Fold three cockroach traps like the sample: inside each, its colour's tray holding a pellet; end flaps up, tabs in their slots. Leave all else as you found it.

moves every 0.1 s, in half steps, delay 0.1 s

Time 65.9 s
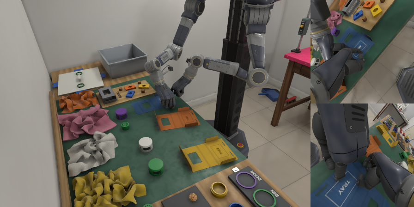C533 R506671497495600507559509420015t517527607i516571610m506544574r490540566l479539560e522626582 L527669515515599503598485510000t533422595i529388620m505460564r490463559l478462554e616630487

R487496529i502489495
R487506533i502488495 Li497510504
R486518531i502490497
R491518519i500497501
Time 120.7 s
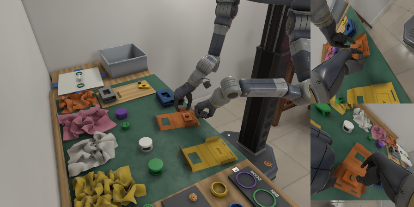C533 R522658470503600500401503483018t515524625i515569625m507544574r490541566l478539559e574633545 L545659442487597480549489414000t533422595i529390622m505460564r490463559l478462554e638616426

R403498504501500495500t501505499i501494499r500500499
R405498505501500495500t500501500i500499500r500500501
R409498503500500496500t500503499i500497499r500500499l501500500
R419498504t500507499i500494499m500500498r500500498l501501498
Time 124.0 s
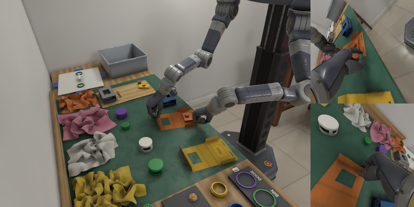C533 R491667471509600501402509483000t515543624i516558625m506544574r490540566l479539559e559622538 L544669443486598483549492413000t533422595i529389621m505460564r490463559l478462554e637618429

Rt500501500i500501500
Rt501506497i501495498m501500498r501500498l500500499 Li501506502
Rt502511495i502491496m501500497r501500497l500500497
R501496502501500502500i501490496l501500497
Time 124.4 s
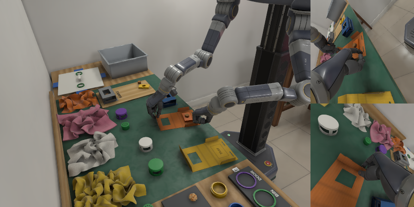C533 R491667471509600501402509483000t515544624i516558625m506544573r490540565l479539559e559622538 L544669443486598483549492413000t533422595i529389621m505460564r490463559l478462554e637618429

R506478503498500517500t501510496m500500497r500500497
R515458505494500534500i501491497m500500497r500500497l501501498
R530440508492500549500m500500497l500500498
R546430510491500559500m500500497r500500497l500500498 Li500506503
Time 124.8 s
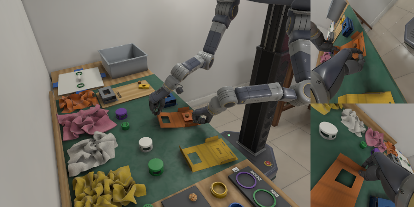C533 R493661471491600498402491484000t515544623i516557624m507544569r490540562l479540555e563626541 L544669443486598483549492413000t533422595i529389621m505460564r490463559l478462554e637618429

R563432512488500563500m500500497r500500497l500500498
R575438514488500563500
R585450515488500563500m500500497r500501498l500501498
R591466516491500563500
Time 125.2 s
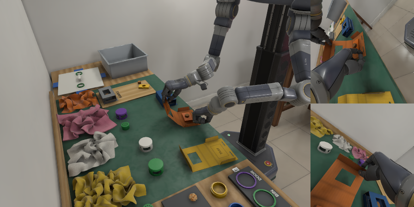C533 R506646473447584491417446486000t515544623i516557624m507544566r491540559l479540553e576637554 L544669443486598483549492413000t533422595i528390622m505460564r490463559l478462554e637618429

R593484517490502562500
R591498516489500557500m500501498r499501499l500501499
R580506513492498549500 Li501506501
R564510511493500536500
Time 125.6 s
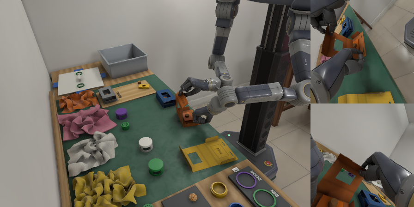C533 R525642476416552486449415492000t515544623i516556624m507545564r490541557l478541552e587641564 L544669444486598483549492413000t533422595i528390622m505460564r490463559l478462554e637618429

R538510506496500521500r500501499
R515506503499500510500 Li501506502
R493500500501500502500
R476500495501500497500 Li501507502
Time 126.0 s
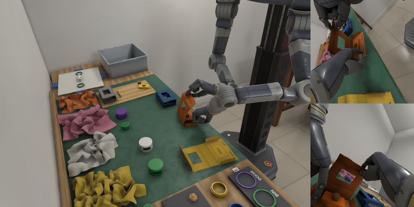C533 R531643477409539484461408494000t515544623i516556624m507545563r490542556l478541551e588641566 L544669444486598483549492413000t533422595i529390621m505460564r490463559l478462554e637618429

R466504494500500493500
R465510495502500492500
R469520495504500491500 Li501508503
R475530496503500489500
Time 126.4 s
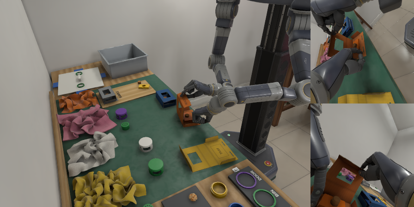C533 R524644476411543485457410493000t515544623i516557624m507545563r490542556l478541551e587641565 L544669444486598483549492413000t533422595i529390621m505460564r490463559l478462554e637618429

R483536498503500489500
R488538500503500489500t502507498r500501499
R497530502t501505499i503483495 Li501507503
R497520502
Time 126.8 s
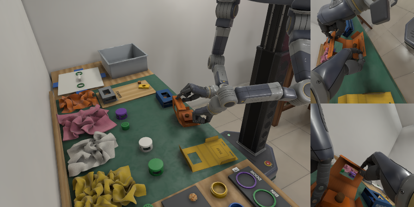C533 R521650476414548485452412492000t516547623i515565626m507545563r490542556l478541551e586641563 L544669444486598483549492413000t533422595i529390621m505460564r490463559l478462554e637618429

R477498497502500492500i503482494
R454482492503500489500t501504498i502488496
R449476493504500486500t500502499i500498499
R459476494502500483500t500501500i499504501
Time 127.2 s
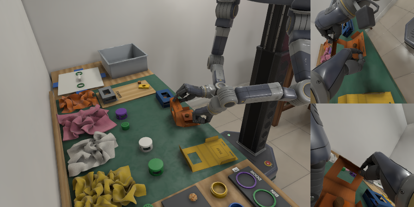C533 R515648475417554486447416491000t516545624i516558625m507545563r490543556l478541551e585640562 L544669444486598483549492413000t533422595i529390622m505460564r490463559l478462554e637618429

R483476498502500483500t500499500i499506501
R505476504503500482500t500497500i499506501 Li500507502
R513472506505500474500t500496500i500506500
R513468506507502464500t500486501i500505500m500498503r500498504l500499502 L504514502
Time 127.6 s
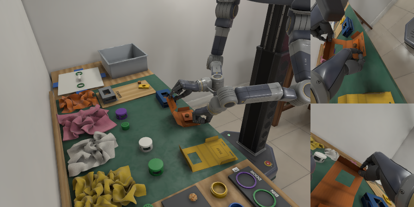C533 R513644474426566487435424489000t515543624i515565626m507545563r490543556l478541551e583640561 L544669444486598483549492413000t533422595i529390621m505460564r490463559l478462554e637618429

R510472508508502451500i500501500m500499503r500499504l500498505 L500502507
R503480510511500440500t500489501i500498500m500499509r500498507l500499504 L495488512
R487484505512500433500t500495500m500499507 L496474509i501506502
R472484503512500433500m500500504r500500504l500500502 L500466504i501500500
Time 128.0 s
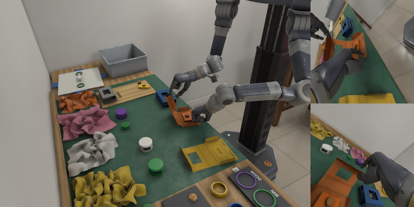C533 R515639476457590493411456486010t515530625i515566626m507543569r490541561l478540555e580638555 L543667445487597481549489413000t533422595i529396623m505460564r490463559l478462554e636618429

R460490503512498433500m499500502r500500502e427446431 L510480501502500499500i500495498
R453500502511498431500t500499500m499500502r500500502 L518496499506500499500i500494498
R453510502511500431500r500500502l501500502 L521504500508500498500
R462514502512500437500m500501502r500500502 L518506499508500498500
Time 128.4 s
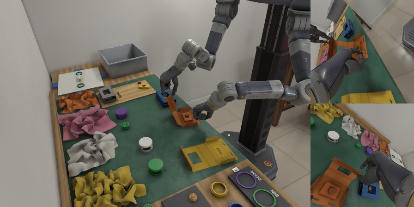C533 R507639476507600501402507484010t515529624i515565626m506543573r490540565l478540557e566627540 L546664445488598483549491413000t533422595i529392622m505460564r490463559l478462554e637617428

R480508502506500462500 L512504500
R495502503500500488500l500500501 L505500501502500499500
Rl500499501
hold
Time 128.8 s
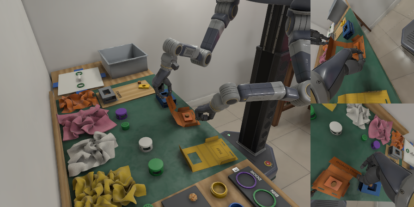C533 R504640476531595505406531484011t515528624i515565626m506544574r490541566l479540559e557617534 L548665444490599486549493413000t533422595i529391622m505460564r490463559l478462554e639618429

R501502502500500500500 L501502502
R494508501501500495500 L501514502
R488514500502500492500 L503526501
R487518501501502490500 L503526501
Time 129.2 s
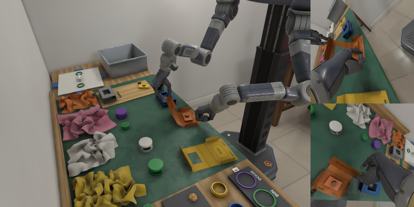C533 R503641476533594506407534485011t515528624i515565626m506544574r490541566l479539559e556617533 L548667444490598486549493413000t533422595i529391622m505460564r490463559l478462554e639619429

R493518504501502490500 L503520501
R516514507 L503514501
R539510512 L503518501i499500500
R551508512
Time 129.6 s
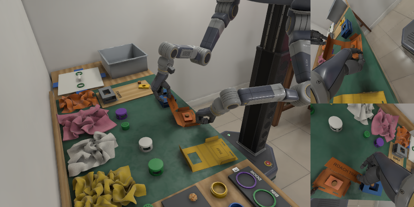C533 R505645477538592506409539486011t515528624i515565626m506544574r490541566l479539559e556616533 L548669444488599488549495413000t533422595i529389621m505460564r490463559l478462554e640620430

R552510509 L501516502
R547512509498500513500 Li500502501
R543514510496500525500t500498500i500502500 Li500503501
R543518510493500536500t500497500
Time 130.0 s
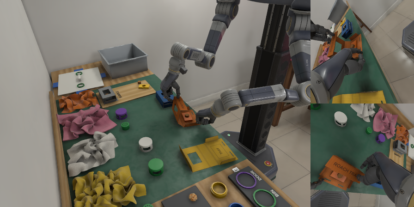C533 R515647479531595505406532485011t515528624i515565626m506544574r490541566l479539559e563623537 L548670444488599489549497413000t533422595i529388620m505460564r490463559l478462554e640620431

R543522510492500546500t500496500i500503500 Li500504502
R550528510491500556500t500496500i500503500
R555534512490500562500 Li500504502
R555536512489500564500
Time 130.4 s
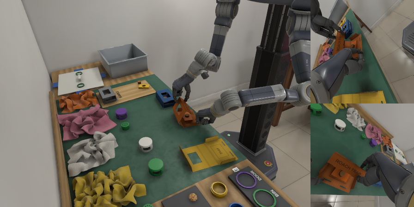C533 R524652480495600500401495485018t515524624i516569626m506544574r490541566l479539559e576635549 L548670444488599490549497413000t533422595i529389621m505460564r490463559l478462554e640620431

R551536512490500566500 Li500504502
R545536509490498562500i499500500 Li500505502
R535536505490498554500
R524530505491498545500
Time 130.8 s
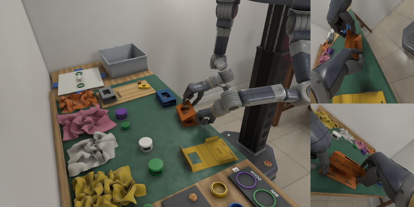C533 R533659482450586493415450487020t515522625i515570626m506544574r490541566l479539559e590641566 L548670444488599490549497413000t533422595i529389621m505460564r490463559l478462554e640620431

R515524503494500534500t500501499i500498499 Li500504501
R508516502497500518500t499502499
R504508502
R504502502501500495500t500503500i500496500 Li500505501
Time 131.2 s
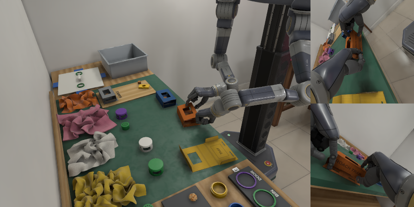C533 R536663482433574489427432489020t515523624i515570625m506544574r490541566l479539559e592642570 L548670444488599490549497413000t533422595i529389621m505460564r490463559l478462554e640620431

R504500502502500487500t501507499i501492499m500500498r500500498l500501498
R504496502502500483500m500500497r500500497l501500497 Li499505502
R504496502503500482500t501506499i501492498m500500497 Li499506502
R501500502504500486500m500500497r500500497l501500498
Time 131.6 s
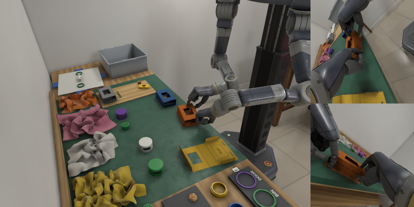C533 R537663482441580490421440488012t515528623i515567625m506544572r490541564l479539557e592642570 L548670444488599490549497413000t533422595i529389621m505460564r490463559l478462554e640620431

R501506502t500502500m500500497r500500497l500500498 Li500506502
R501510502t500499501i501497500m500500497 Li500507503
R501512502499500503500t500498501i500498500r500501498l500501499
R501512502t500497501i500498500
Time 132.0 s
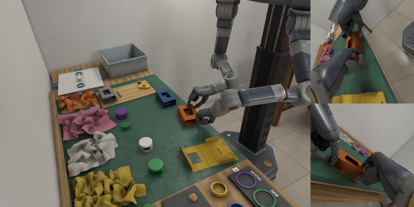C533 R537663482444582491419443487011t515529624i515567625m506544568r490540561l479539555e592642569 L548670444488599490549497413000t533422595i529390621m505460564r490463559l478462554e640620431

R501514502499500503500t500496500i500502500m500500503r500500503l500499503 L501514502493500495500
Rt500496500i500502500r500500503
hold
Rm500500502r500500502l500500502
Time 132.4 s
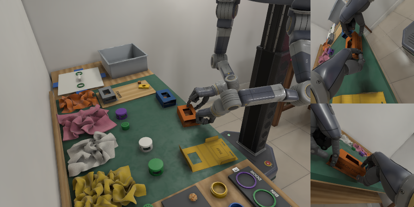C533 R538664482441580490420441488018t515525624i515572626m506544571r490541563l479538558e592642569 L548670444488599490549497413000t533422595i528390621m505460564r490463559l478462554e639620431

Ri501496500m500500502
Ri501495500m500500502r499500502
Ri501494500m500500502r500500501
Ri501493499m500500502
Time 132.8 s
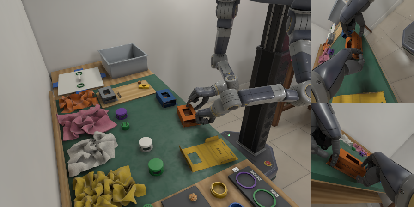C533 R538664482441581490420441488020t515524624i515573626m506544573r490541565l478539559e592642569 L548670444488599490549497413000t533422595i528390621m505460564r490463559l478462554e639620431

R497504502i501493499 L500514500492500491500
R497498502501500495500i501492499 L500514500494500485500
R498494501i501492499 L498512501495498480500
R498490501501500495500 L497512502495498475500
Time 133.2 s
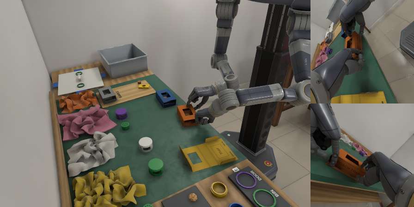C533 R537664482443582491419442487018t515524624i515570626m506544574r491541566l478539559e592642569 L548670444494599491549495413000t533422595i529390621m505460564r490463559l478462554e637619430

R499492503i500495499 L497512502495498475500
R499494503501500497500 L498512501495498475500
R499500503i500499500 L500512500493498481500
R501504502
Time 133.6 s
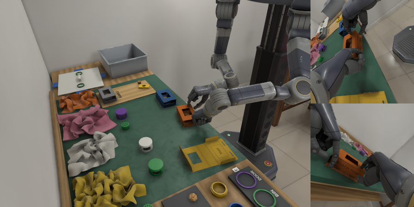C533 R537662482445583491418444487015t515524624i515565625m506544574r491541566l478539559e592642569 L547669444509599493548489413000t533422595i529390621m505460564r490463559l478462554e629614428

R501508502499500503500i500501500
R501510502
R501512502500500504500i500501500
R500514500500500504500
